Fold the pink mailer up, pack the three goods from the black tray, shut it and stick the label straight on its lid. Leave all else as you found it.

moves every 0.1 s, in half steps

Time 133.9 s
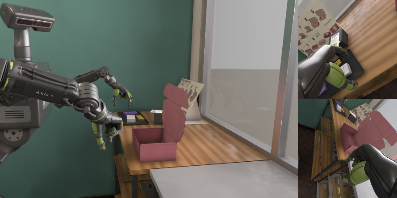C510 R466570444506598517530482594018t515524624i515570625m506544575r490540566l479539559e400503374 L459574628500600500401500488072t515497625i524410626m506410626r490460566l479461559e364551632

hold
hold
hold
R500500500
hold
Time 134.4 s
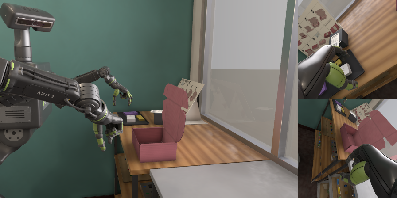C510 R466570444505598517530482594018t515524624i515570625m506544575r490540566l479539559e401503374 L459574628500600500401500488072t515497625i524410626m506410626r490460566l479461559e364551632

hold
hold
B505505500
B515516499
B526527498
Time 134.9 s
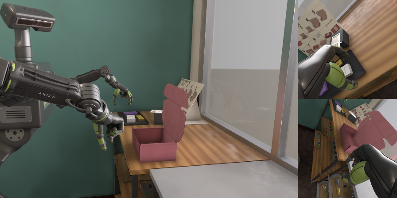C510 R467570445506598517530482594018t515524624i515570625m506544575r490540566l479539559e403503377 L459573629501600500401501488072t515497625i524410626m506410626r490460566l479461559e366551635

B532533497
R508500511 L508508511 B532533497
B526527498
B516516499
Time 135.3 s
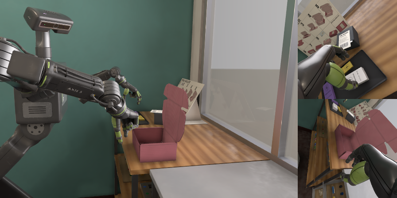C510 R478570463505599516531483594018t515524624i515570625m506544575r490540566l479539559e412503393 L472575647500600499401500489072t515497625i524410626m506410626r490460566l479461559e377551651

hold
hold
hold
hold
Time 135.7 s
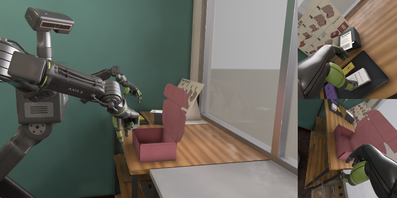C510 R479570463506598517531482593018t515524624i515570625m506544575r490540566l479539559e412503394 L473573647501600500401501489072t515497625i524410626m506410626r490460566l479461559e378551653

hold
hold
hold
hold
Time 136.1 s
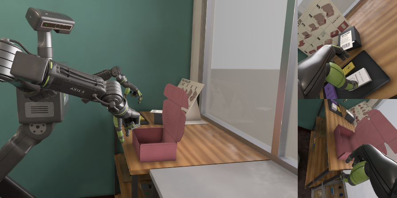C510 R479570465505598517531483593018t515524624i515570625m506544575r490540566l479539559e413503394 L473575649500600500401500489072t515497625i524410626m506410626r490460566l479461559e378551653

hold
hold
L494522517
L489544536
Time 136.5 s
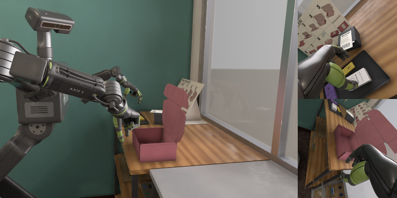C510 R479570464505598517531482593018t515524624i515570625m506544575r490540566l479539559e413503394 L473576650500600500401500489072t515497625i524410626m506410626r490460566l479461559e377552653

L483552543
L485548536
L491528521
L497508508
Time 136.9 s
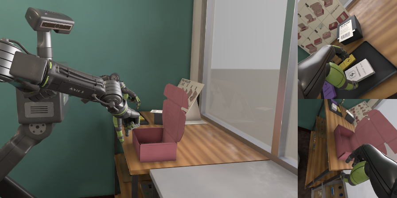C510 R479570464505598517531482593018t515524624i515570625m506544575r490540566l479539559e413503394 L470586657500600499401500489072t515497625i524410626m506410626r490460566l479461559e373555651

hold
hold
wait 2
L502498498
hold
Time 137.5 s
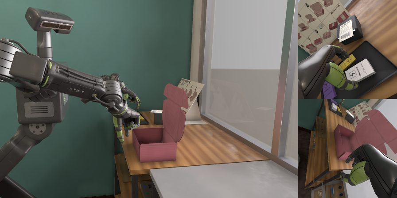C510 R479570464505598517531482593018t515524624i515570625m506544575r490540566l479539559e413503394 L470586657500600500401500489072t515497625i524410626m506410626r490460566l479461559e373555651

hold
hold
L500530500t500498500i500501500m500501500
L502558500500498500500t500488500i499506500m500507499r500500499l500500499
L500558500t500497500i500502500m500502500r499500500l501500500
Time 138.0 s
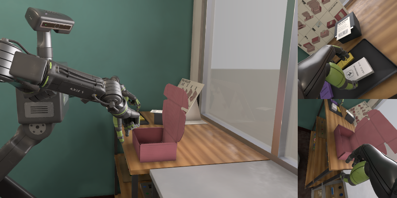C510 R479570464505598517531482593018t515524624i515570625m506544575r490540566l479539559e413503394 L470592657500600500401500488067t515494625i524411626m506412625r490460566l479461559e373558650

L500540500t500485499i499508500m500508499r500500498l500500498
L500532500t499505500i500498500m500497501r500500501l500500501
L500526500m500497500
L500516500t500509500
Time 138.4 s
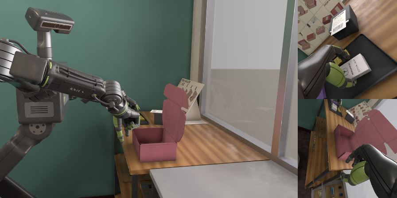C510 R479570464505598517531482593018t515524624i515570625m506544575r490540566l479539559e413503394 L471600657500600500401500488063t515491625i523413626m506413626r490460566l479461559e372561648

hold
hold
hold
Lt500496500i500504500m500505500
hold
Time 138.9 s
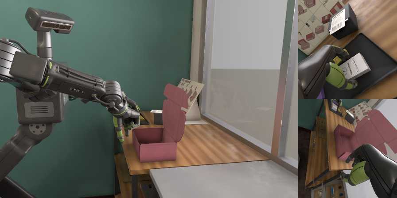C510 R479570464505598517531482593018t515524624i515570625m506544575r490540566l479539559e413503394 L470601657500600500401500488067t515494625i523412626m506412625r490460566l479461560e372562648

Lm500505500
Lt500497500i500504500m500505500
Lt500497500i500504500m500505500
Lt500496500i500504500m500505500
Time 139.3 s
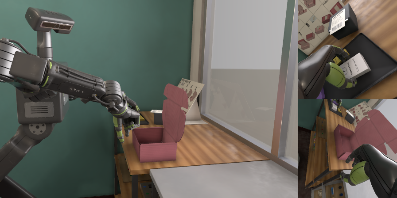C510 R479570464505598517531482593018t515524624i515570625m506544575r490540566l479539559e413503394 L471601657500600500401500488055t515489625i523419626m506419625r490460566l479461560e372562648

Li500505500m500501500
Lt500496500i500505500m500499500
Lt500501500i500505500
Lt500496500i500502500m500503500l500500499
Lt500488499i500505499m500507499r500500497l500500498
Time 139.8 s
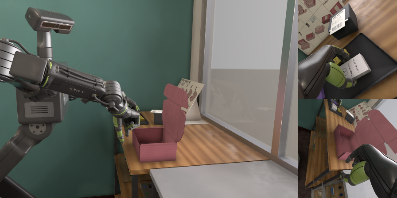C510 R479570464505598517531482593018t515524624i515570625m506544575r490540566l479539559e413503394 L471601657500600500401500488053t515489625i524422626m506420625r490460566l479461560e372562648

Lt501479497i499508499m500510498l501500497
Lt501479497i499509499m500509498r500500497
Lt502478496i499511498m500511497r500500497l501499497
Li499512498r500500497
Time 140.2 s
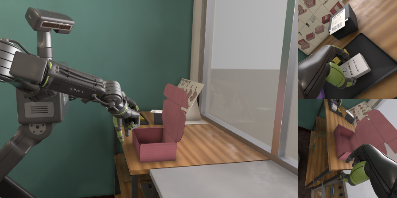C510 R479570464505598517531482593018t515524624i515570625m506544575r490540566l479539559e413503394 L470601657500600500401500488049t515486625i523422625m506422625r490460562l479460556e372562648

Lr500500497l501500498
Lr500500497l500500498
hold
Lr500499497l500500498
L500488498
L500470498l500499498
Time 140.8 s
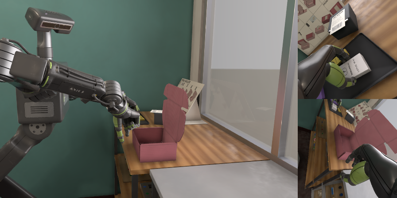C510 R479570464505598517531483593018t515524624i515570625m506544575r490540566l479539559e413503394 L470600657500600500401500488049t515486625i523422625m506422625r490459558l479460553e372561648

L496438499
L491402495r499499499
L494396471500508500500
L508414434500522500500m500511498r500499499l500499499
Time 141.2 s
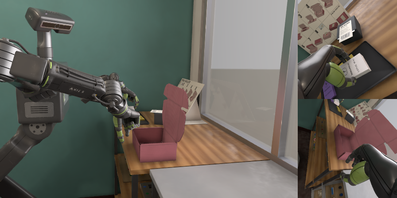C510 R479570464505598517531483593018t515524624i515570625m506544575r490540566l479539559e413503394 L469585656501600500401501488049t515486625i523422625m506422625r490459557l478459551e372553652

L522444408500532502500
L532474393500538502500r500498499
L537492384498542500500
L539498382498544500500
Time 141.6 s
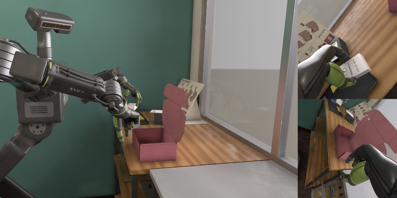C510 R479570464505598517531483593018t515524624i515570625m506544575r490540566l479539559e413503394 L474576635500600501401499514049t516486625i523422625m506422625r490457556l478458551e383553652

L539498382500544500500
L539496382500542498500
L539496382498542498500
L539498384498542500500
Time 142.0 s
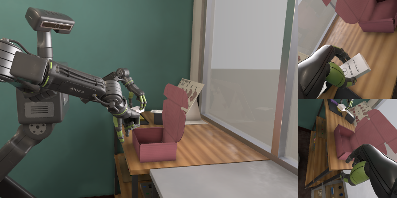C510 R479570464505598517531483593018t515524624i515570625m506544575r490540566l479539559e413503395 L483575606500600500413500549049t516486625i523422625m506422625r490457556l478458551e402561646

L537498384500542500500
L535496382500542500500
L535496384498540500500
L533496385498540498500
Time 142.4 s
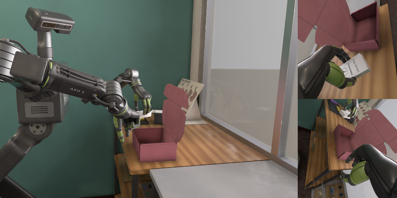C510 R479570464505598517531483593018t515524624i515570625m506544575r490540566l479539559e413503395 L490575583499600501430499571049t516486625i523422625m506422625r490457556l478458551e423565634

L531496383500540498500
L531496383500538500500
L531496383498538500500
L531496383498538498500
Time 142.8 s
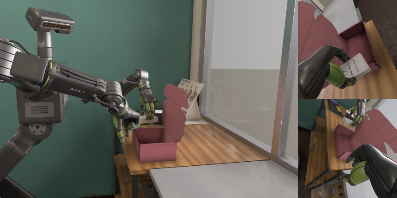C510 R480570464505598517531483593018t515524624i515570625m506544575r490540566l479539559e413503395 L498575553499600500458499591049t516486625i523422625m506422625r490457556l478458551e440563617

L531496385500536498500
L529498385500532498500
L527502383498522498500
L525504382
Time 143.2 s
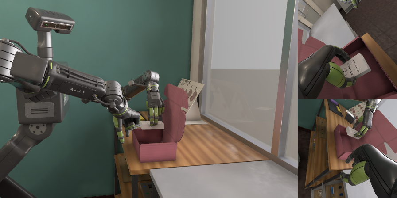C510 R480570464505598517531483593018t515524624i515570625m506544575r490540566l479539559e413503395 L504575527499600500481500598049t516486625i523422625m506422625r490457556l478458551e452558596

L519504411500500498500
L507500461
L499498496
hold
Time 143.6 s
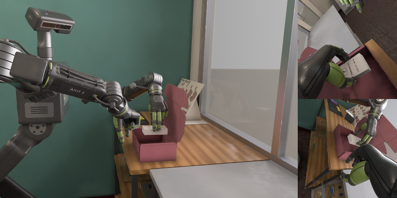C510 R480570464505598517531482593018t515524624i515570625m506544575r490540566l479539559e413503395 L506576515500600501481499598049t516486625i523422625m506422625r490457556l478458551e455556587

hold
hold
hold
hold
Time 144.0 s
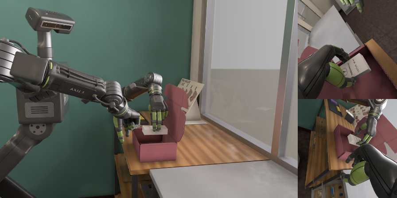C510 R479570464505598517531482593018t515524624i515570625m506544575r490540566l479539559e413503395 L507576515500600500481500598049t516486625i523422625m506422625r490457556l478458551e455557587

L496496503
hold
hold
hold
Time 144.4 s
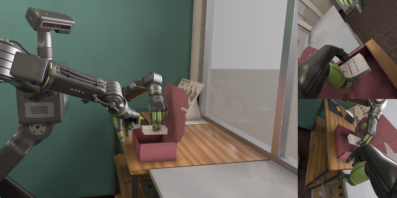C510 R479570464505598517531482593018t515524624i515570625m506544575r490540566l479539559e413503395 L506576515500600500481500598049t516486625i523422625m506422625r490457556l478458551e455557587

L498534500
L498570500
L498584500
L498578500
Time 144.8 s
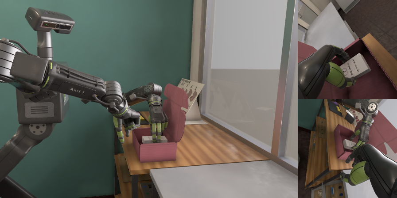C510 R480570464505598517531482593018t515524624i515570625m506544575r490540566l479539559e413503395 L507588515500600500481500598049t516486625i523422625m506422625r490457556l478458551e452563587

L498562500
L498542500
L498528500
L496522501
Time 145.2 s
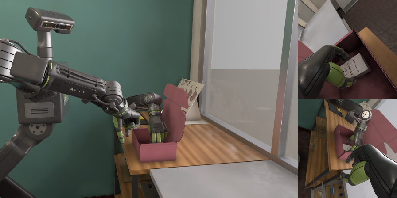C510 R479570464505598517531482593018t515524624i515570625m506544575r490540566l479539559e413503395 L507600515500600500481500598049t516486625i523422625m506422625r490457556l478458551e449568586

L496512503
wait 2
L498504502t501484498i500508499m500508498
Lt500494500i500503500m500503500
Lt500501500i500499500m500499500
Lt500503500i500497500m500497500
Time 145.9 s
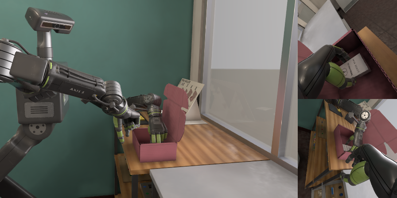C510 R479570464505598517531482593018t515524624i515570625m506544575r490540566l479539559e413503395 L507601514500600500481501598051t516488625i524422625m506422625r490457556l478458551e449568586

Lt500504500i500495500m500495500
Lt500507500i500491500m500491500r500502504l500501504
Lt500504500i500494500m500493500l500501503
Lm500496500r500502507l501502506
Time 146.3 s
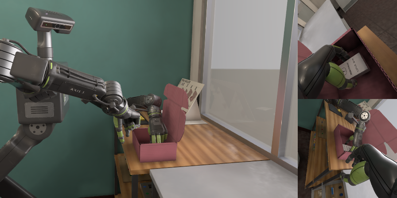C510 R480570464505598517531482593018t515524624i515570625m506544575r490540566l479539559e413503395 L507602515500600500481500598065t516494625i524414625m506414625r490458559l478459553e449569586

Lt500499500l500500503
Ll500500503
Lr500500502l500500502
Lr500500502
Lr500500502
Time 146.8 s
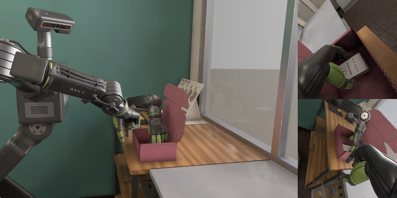C510 R479570464505598517531482593018t515524624i515570625m506544575r490540566l479539559e413503395 L507601515500600500481500598064t515493625i524414625m506413625r490459564l478460558e449569586

L498488500l501500501
L498442500r500501501
L497394504
L490384528500492500500l500501501
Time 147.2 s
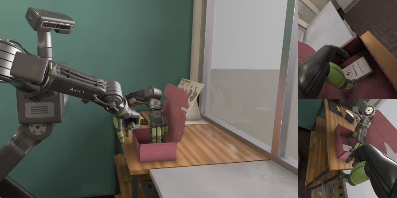C510 R480570464505598517531482593018t515524624i515570625m506544575r490540566l479539559e413503395 L507593515500600500481500598064t515493625i524414625m506413625r490460566l479460559e451564587

L483404559500484500500
L474444592500474500500
L467476617500466502500
L464492628498464502500
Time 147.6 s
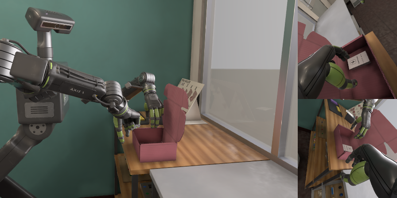C510 R480570464505598517531482593018t515524624i515570625m506544575r490540566l479539559e413503395 L502576533500600500463500593064t515493625i524414625m506413625r490460566l478461559e448563603

L464494626498464500500
L464494626500464502500
L464494628502464502500
L464496628500462502500
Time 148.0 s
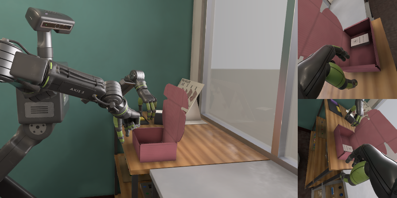C510 R479570464505598517531482593018t515524624i515570625m506544575r490540566l479539559e413503395 L496575558500600500442500581064t515493625i524414625m506413625r490460566l478461559e433566623

L464496628500460500500
L464494628500452500500
L466496625500444502500
L467498619500438502500
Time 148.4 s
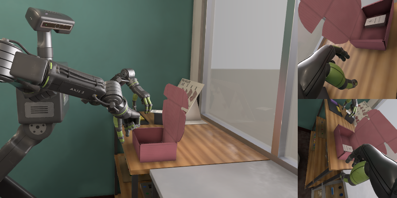C510 R479570464505598517531482593018t515524624i515570625m506544575r490540566l479539559e413503394 L489574586501600499417501556064t515493625i524414625m506413625r490460566l478461559e415565639

L470498611502434500500
L472498607502432500500
L473498602500434500500
L473500602500434500500
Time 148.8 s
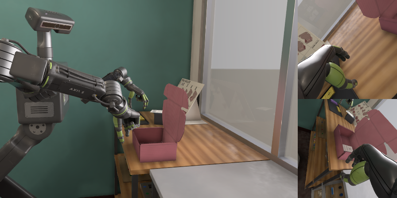C510 R479570464505598517531482593018t515524624i515570625m506544575r490540566l479539559e413503394 L483574613500600500400500503064t515493625i524414625m506413625r490460566l478461559e399561647

L473500602500432500500
L475500602500432502500
L477502600502432502500
L479504600502432500500
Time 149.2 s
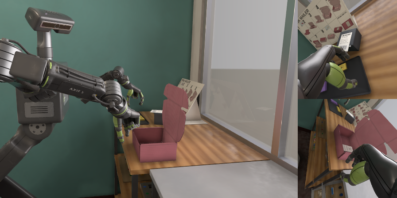C510 R479570464505598517531482593018t515524624i515570625m506544575r490540566l479539559e413503394 L478575636500600500412500453064t515493625i524414625m506413625r490460566l478461559e391557650

L479508598500432500500
L480510593500432502500
L482512591500432502500
L486512591500432500500
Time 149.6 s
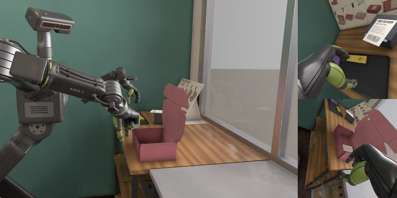C510 R479570464505598517531482593018t515524624i515570625m506544575r490540566l479539559e413503394 L474577657500600499447500415064t515493625i524414625m506413625r490460566l478461559e391557650

L486514591502432500500
L483514589502432502500
L484516591500432502500
L484520597500432500500
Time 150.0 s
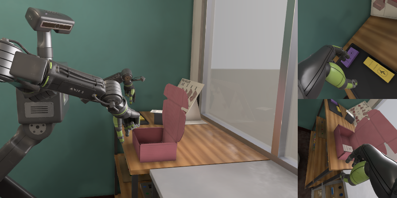C510 R479570464505598517531482593018t515524624i515570625m506544575r490540566l479539559e413503395 L471580677500600500497500400064t515493625i524414625m506413625r490460566l478461559e398558648

L485528601500438500500
L485544603500456502500
L489556598502476502500
L492540560502490500500
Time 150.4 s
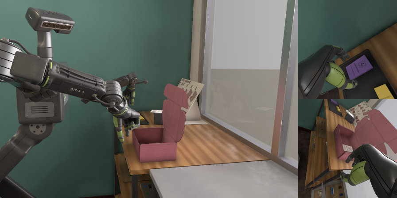C510 R479570464505598517531483593018t515524624i515570625m506544575r490540566l479539559e413503395 L468587697500600499530499404064t515493625i524414625m506413625r490460566l478461559e407557646

L498514518
hold
L501498496
hold
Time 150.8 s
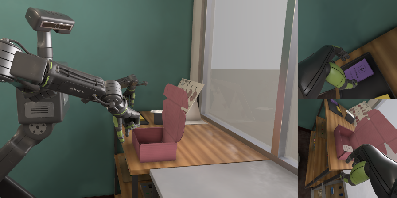C510 R479570464505598517531483593018t515524624i515570625m506544575r490540566l479539559e413503395 L468591702500600500532500405064t516493625i524414625m506413625r490460566l478461559e408557646

hold
hold
L502500498
hold
hold
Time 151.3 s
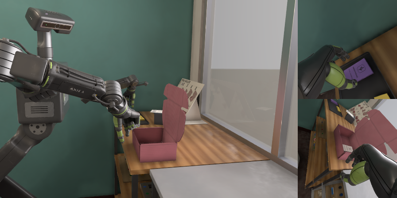C510 R479570464505598517531483593018t515524624i515570625m506544575r490540566l479539559e413503394 L468591702500600500532500405064t516493625i524414625m506413625r490460566l478461559e408557646

hold
L499526492t499505500i500495500m500496500
L498550488
L499550490
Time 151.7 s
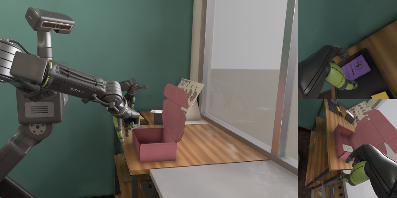C510 R479570464505598517531483593018t515524624i515570625m506544575r490540566l479539559e413503394 L468598700500600500532500405072t515497625i524410625m506410625r490460566l478461559e407560645

L499536496t500501500i500499500
L500528498
L498522498
L498514498
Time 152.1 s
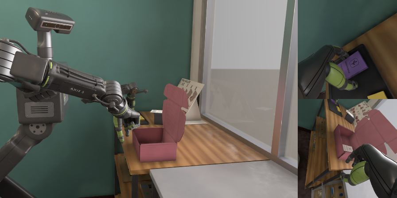C510 R479570464505598517531483593018t515524624i515570625m506544575r490540566l479539559e413503394 L468605700500600500532500405073t515497625i524409625m506409625r490460566l478461559e406563644

hold
L500498500
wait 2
L500500500
L500502500
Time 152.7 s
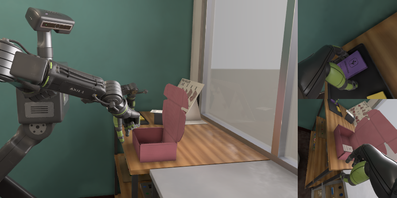C510 R479570464505598517531483593018t515524624i515570625m506544575r490540566l479539559e413503394 L468605700500600500532500405073t515497625i524409625m506409625r490460566l478461559e407563643

hold
L498500498
hold
hold
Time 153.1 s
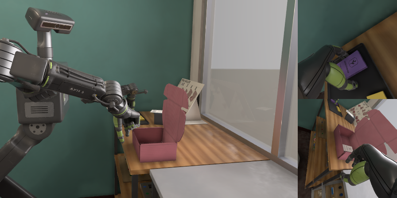C510 R479570464505598517531483593018t515524624i515570625m506544575r490540566l479539559e413503394 L468605700500600500532500405073t515497625i524409625m507409625r490460566l478461559e406563643

L497498504t500496500i500505500m500505500
L495496509
L497496508m500505500
Lt500497500i500505500m500505500
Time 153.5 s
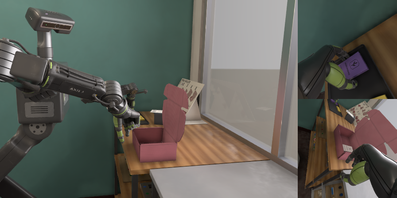C510 R479570464505598517531483593018t515524624i515570625m506544575r490540566l479539559e413503394 L468605702500600500532500405065t515494625i524414625m507414625r490460566l478461559e407563644

Lt500497500i500505500m500505500
Lt500497500i500505500m500505500
Lt500497500i500505500m500505500
Lt500497500i500505500m500505500
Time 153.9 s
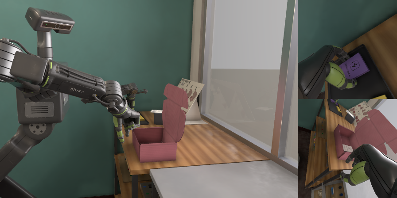C510 R479570464505598517531483593018t515524624i515570625m506544575r490540566l479539559e413503394 L468605702500600500532500405056t515491625i524420625m506420625r490460566l478461559e407563644

Lt500501500i500505500m500502500
Lt500496500i500501500
Lt501487499i499504499m500504499r500499498l500499498
L498498498t501478498i499507499m500508498r500500497l501500497
Li499509499m500509498l501499497
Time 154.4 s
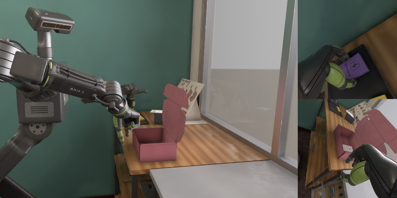C510 R479570464505598517531483593018t515524624i515570625m506544575r490540566l479539559e413503394 L468605701500600500532500405054t515490625i524421625m507421625r490460565l478461558e406563644

Lt501478497i499512499m499512498r500500497l501499497
Lt501479497m499512497r500500497
Ll500500498
L498488500r500500497l500500498e499490506
